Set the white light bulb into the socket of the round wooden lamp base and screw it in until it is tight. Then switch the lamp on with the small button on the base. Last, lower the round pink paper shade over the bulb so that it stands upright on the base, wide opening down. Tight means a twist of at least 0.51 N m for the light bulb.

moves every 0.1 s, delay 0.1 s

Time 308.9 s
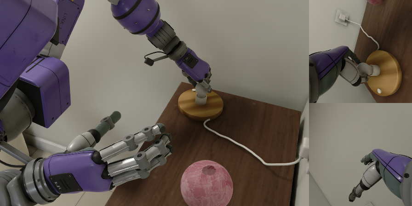C540 R494582336571484568559461429096t515488623i521606624m504606625r487607622e438661277 L539661466538585536431500573019t524474622i517423626m507455563r490457556e456568455

L501511502499490501500
L500509501500492501500t497478494i501529492
L500506501500495501500t500492498i499510498e484524531
L500503501500497501500t502500499i500499500e494511513
L501500502t503501499i501499500e499502502
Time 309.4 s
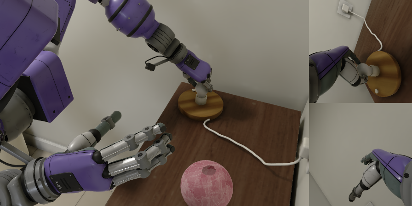C540 R494582336571484568559461429096t515488623i521606624m504606625r487607622e438661277 L539661465532586540421501561022t521475623i516422626m507455563r490457556e446576470

L501499501t502501500i501499500e499502502
Lt502501500i501498500e499501501
L500500501t500507501i500495500m500500502r500501502
Lt496510502i498495500m500501506r500501505
Lt494509501i498498499r500503506
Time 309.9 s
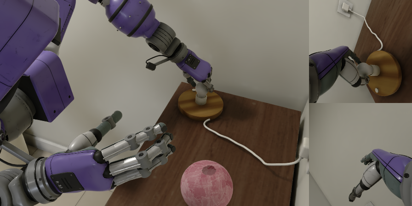C540 R494583336571484568559461429096t515488623i521606624m504606625r487607622e438661277 L539661466532586541421500561030t523481623i518417626m507456564r490457557e445577470

Lt494505501i498501500m500500506r500502506
Lm500500506r500501505
L500500499t498501500
L501501497i500501499
L501502494500500501500r500500501
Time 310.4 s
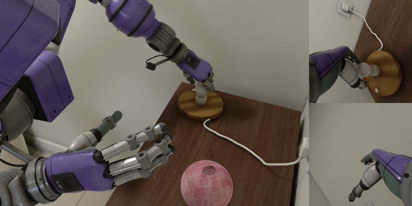C540 R494583336571484568559461429096t515488623i521606624m504606625r487607622e438661277 L539661466532586541421500561036t516488624i515417626m507456573r490460565e445577470

Lm500500501
L500501498
hold
hold
Lt499497500i499503500
Lt499495500i499505500
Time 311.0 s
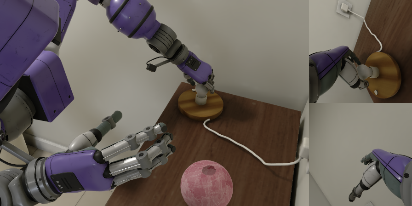C540 R494583336571484568559461429096t515488623i521606624m504606625r487607622e438661277 L539661464531586541421500561036t516488624i515418625m507456574r490460566e446578471

Li500505500
Lt500496500i500505500
Lt500496500i500504500
Li500504500
Lt500496500i500499500
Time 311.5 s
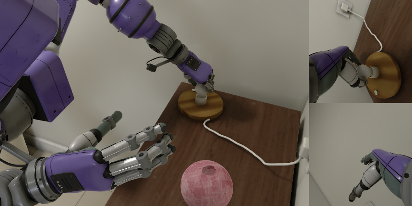C540 R494583336571484568559461429096t515488623i521606624m504606625r487607622e438661277 L539661464531586541421500561027t515482624i515425625m507456574r490460566e446578471

Lt500496500
Lt500495499i501506499m500500499
Lt501490498i502513498m500500497r500500497
L500501500500499500500t501485497i502519497
L500501499500494500500t501485497i502517497m500500497r500500497
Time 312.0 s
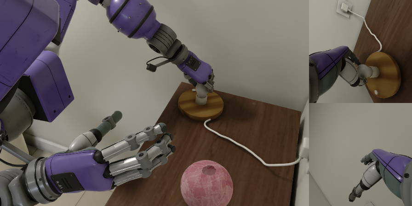C540 R494583336571484568559461429096t515488623i521606624m504606625r487607622e438661277 L539661464531586541421500561023t515479624i515425625m507456573r490460565e446578471

L501501499500489500500t501484497i502517497m500500497r500500497
L501501500500485499500m500500497
L502501500500483500500t503483496m500500497r500500497
L502501499500483500500m500500497r500499497
L502500500500484500500
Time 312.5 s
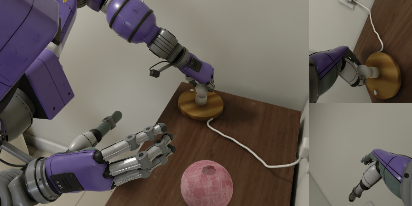C540 R494583336571484568559461429096t515488623i521606624m504606625r487607622e438661277 L540661464523586546410500544023t514479624i515427625m507456568r490460560e445585477

L501500500500489500500m500500497r500499497
hold
hold
L500501500500493500500m500499498r500499499
L501501500500487500500
